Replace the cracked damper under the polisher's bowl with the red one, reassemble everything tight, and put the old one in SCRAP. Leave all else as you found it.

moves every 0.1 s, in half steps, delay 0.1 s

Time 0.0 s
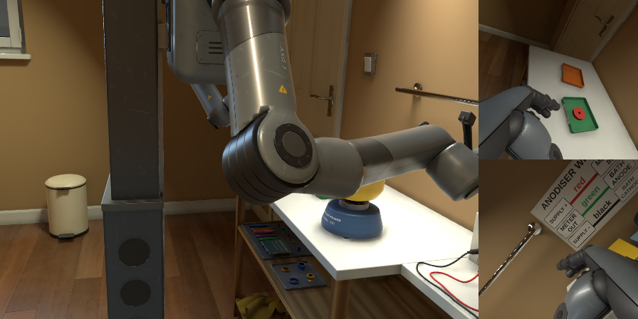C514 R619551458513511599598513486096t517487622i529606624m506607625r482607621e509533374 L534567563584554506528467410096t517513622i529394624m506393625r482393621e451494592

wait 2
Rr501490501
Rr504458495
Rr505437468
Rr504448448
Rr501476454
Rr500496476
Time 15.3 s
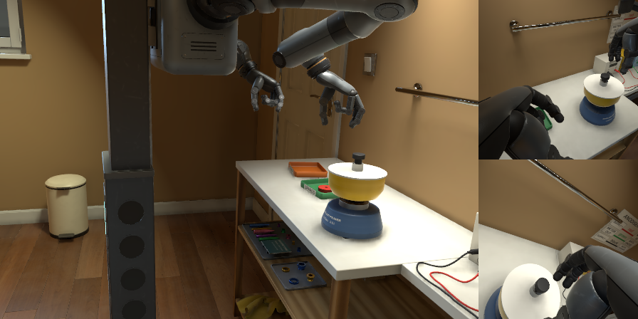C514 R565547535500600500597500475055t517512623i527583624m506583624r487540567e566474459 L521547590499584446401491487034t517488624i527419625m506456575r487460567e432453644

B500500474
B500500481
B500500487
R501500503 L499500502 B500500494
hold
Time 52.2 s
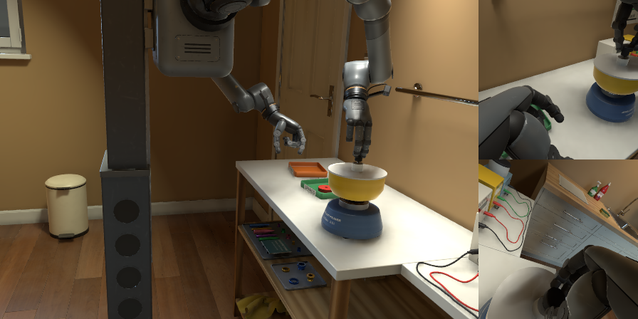C514 R580565534500600500505500400024t516526624i525567625m506567624r487542556e558458498 L538582592496584446401491493034t517488624i527419625m506456575r487460567e450490650

R500498500500460500500
R500498500500488500500
hold
hold
R500498500
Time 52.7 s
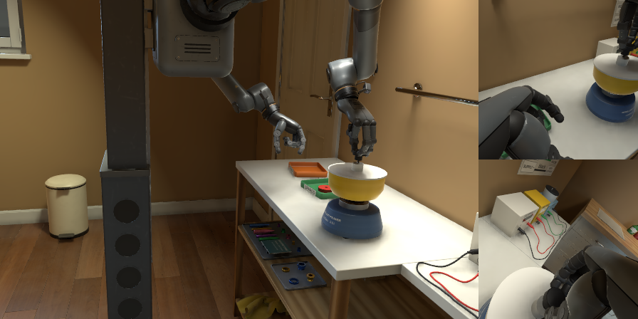C514 R580565534500600500530500405024t516526624i525567625m506567624r487542556e557456498 L539582592496584446401491493034t517488624i527419625m506456575r487460567e450490650

R500492500
R500482500500504500500
R499474497500508500500
R497468493500522500500
R493468485500538500500e500484486
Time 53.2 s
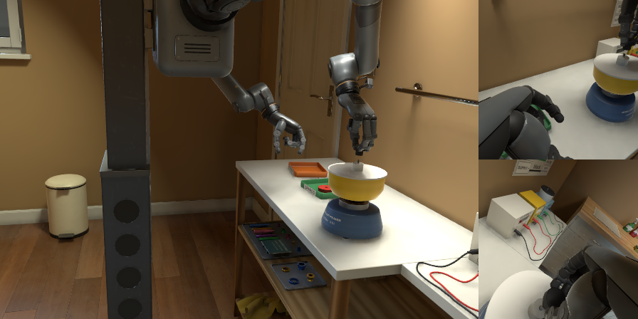C514 R580560533500600500522500403024t516526624i525567625m506567624r487542556e557453496 L538582592496584446401491493034t517488624i527419625m506456575r487460567e450490650

R482476466500556500500t504524492r500501500
R472488445500568500500
R466500426500576500500
R461508412502580501500e518508410
R458512409502580501500e514514391
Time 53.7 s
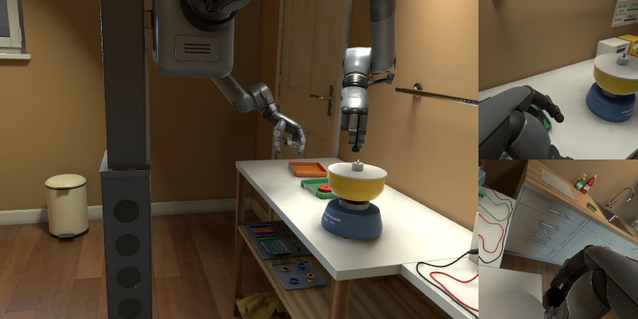C514 R573557517501600500459501409024t516526623i525567625m506567624r486543556e560452481 L538582592497584446401491493034t517488624i527419625m506456575r487460567e450490650

R458514409501580503500e506516385 L501498496
R462526421501580503500e499532388 L504492491
R470544438499580502500e495544405 L511484483
R482568459499580502500e494552431 L524472468
R491586477500580500500e495560451 L536460452
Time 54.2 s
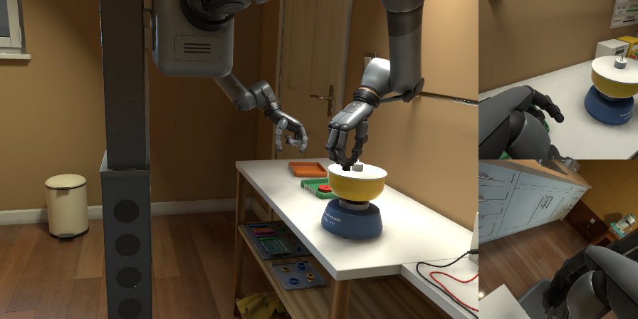C514 R563568499500600500407500463024t516526623i525567625m506567624r486543556e560461454 L541578587497584446401491493034t517488624i527419625m506456575r487460567e453490650

R496598485500582500500e493568457 L542452442
R496604488502582501500e491576460 L547446435
R498604489503580499500e486576461 L547450435
R497604491501580498500 L550456435500502500500
R497598493501570498500 L554468435
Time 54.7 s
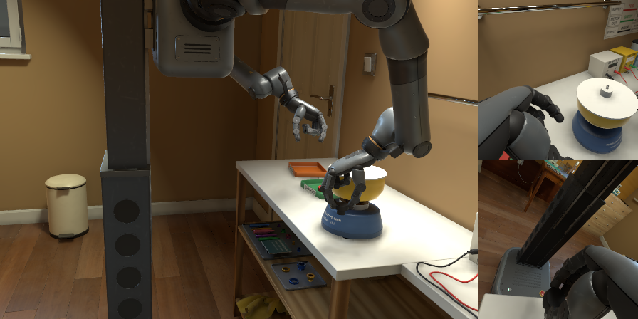C514 R562593495499600499405500531024t516526623i525567625m506567624r486543556e558477446 L553566572497584446401491493034t517488624i527419625m506456575r487460567e462494650

R499590494502556497500 L558482436
R499576497502538497500 L563494436
R500558500501520498500 L566502436
R501538503 L566506436
R501524503 L562508438
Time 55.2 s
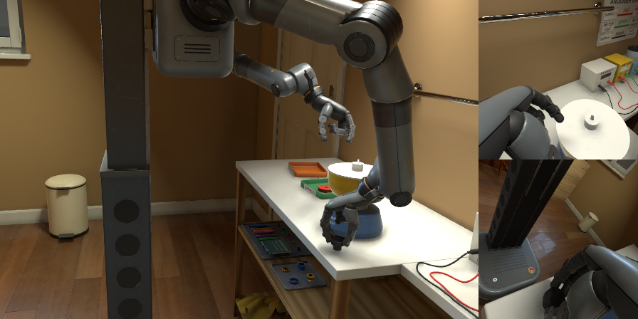C514 R562614494499600499424500565024t516526623i525567625m506567624r486543556e553496441 L572564553496584446401491493034t517488624i527419625m506456575r487460567e485510640

R499514502501500498500 L548510443
R500508500 L536514452
L521512466
L509510480
L504506491
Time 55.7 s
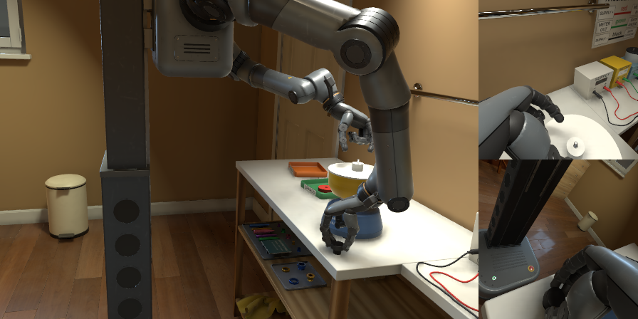C514 R562615494500600500424500565024t516526623i525567625m506567624r486543556e552497442 L580567541496584447401491493034t517488624i527419625m506456575r487460567e495516631

hold
hold
hold
Rt502512497i499493498m500495499 L498512499t500495500i500505500e500498500
Rt500499500i500499500m500499500 L495526497
Ri500501500m500501500 L495536489499500502500t500495500i500505500
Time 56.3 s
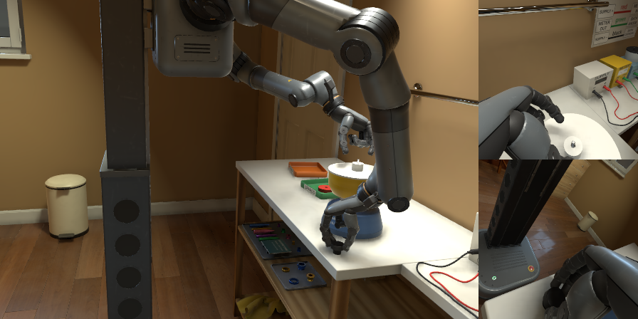C514 R562615494500600500424500565025t516525623i525567625m506567624r486543556e552497442 L580569541497585447401492493031t517486624i526422625m506456575r487460567e495517630

R501504498t500499500i500502500m500502500 L497540483t500496500i500505500
R501498498t500499500i500502500m500503500 L499532484t500496500i500505500
R501486498t500498500i500503500m500503500 L500518490t500496500i500505500
R500470500500502500500t501492500i501509500m500509500r500499504 Lt500496500i500505500
R500458500500506500500t501488500i501513500m500514501r500499505 Lt500495500i500505500
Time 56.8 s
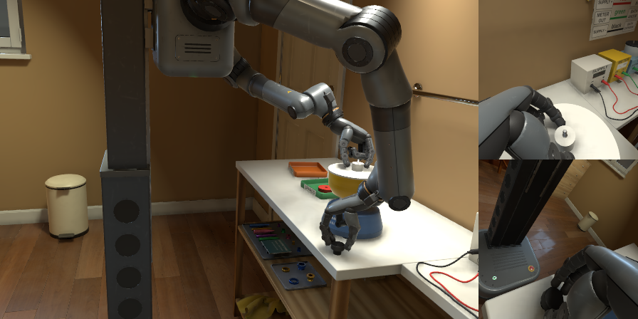C514 R562614494500600500424500565032t516522623i526571625m506570624r486543556e552496441 L579577537496584446401491493021t517479624i526429625m506456575r487460567e495522626

R501454498500514500500t501488500i501512500r500499505 Lt500495500i500505500
R503456495500522500500m500507500r500499505 Lt500495500i500506500
R505462493500530500500i500502500r500499505 Lt500495500i500501500
R506466492500534500500r500499504 Lt500495500
R506468492502536501500 L498500499t500496499i499507498m500500499r500500499
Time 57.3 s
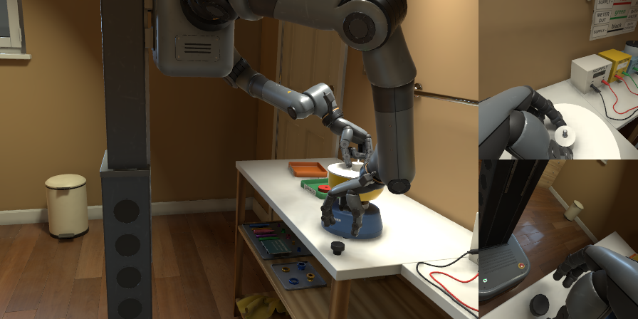C514 R563602493500600499439501579058t517510624i527584625m506584624r487541565e550487433 L579577537496584446401491493013t517474624i525433626m506456575r487460567e494522626

R505468493502536501500 Lt501489497i499516496m500500497r500500497
R503468492500536500500r500500501 L500498500t502482494i498523492
R506468492500536500500 L500492500t502480493i498523491m500500497r500500497
R506468492500536500500 L497482501t503479493i498523491m500500497r500500497
R504468491501536498500 L497472501m500500497r500500497
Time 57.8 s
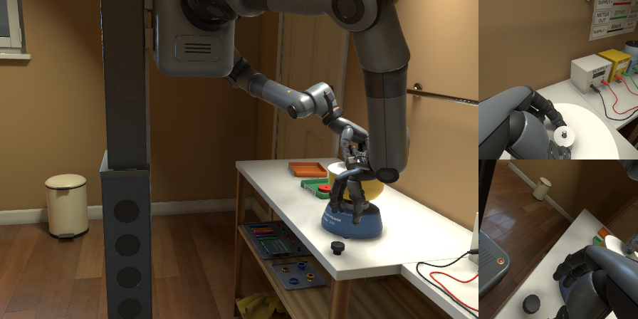C514 R565593491500600499473500596058t517509623i527584625m506584624r487540567e542478422 L579575537496584446401491493010t514471623i525435625m506456571r487460563e495521626

R503468492501536498500 L499462502t505481494m500500497r500500497
R503468492500536500500 L499454502t506481494m500500497r500500497
R505468493500536500500 L497450501
R506468495500536500500 L498452503m500500497r500499497
R506468495500536500500 L497458505e507478515
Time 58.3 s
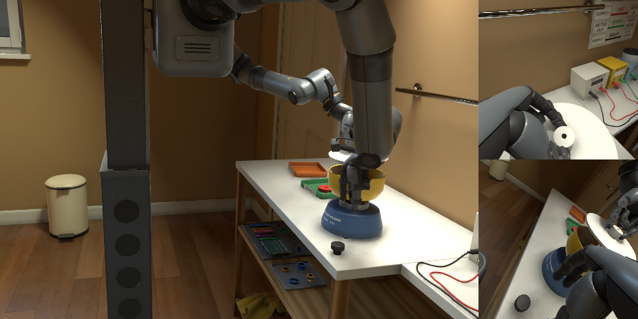C514 R566584489500600499507501600058t517509623i527584625m506584624r487540567e534472415 L579564538496584446401491493010t514472623i525435625m506456567r487459559e496517629

R507468497500536500500 L493462510500498500500t506480494m500500497e500478517
R507470497501536498500 L479476527500496500500r500499499e479484524
R507470497501536498500 L467492545500494500500e456486536
R506468499500536500500 L451506564500492500500e435484542
R507466500500536500500 L442514577500492500500e420476547
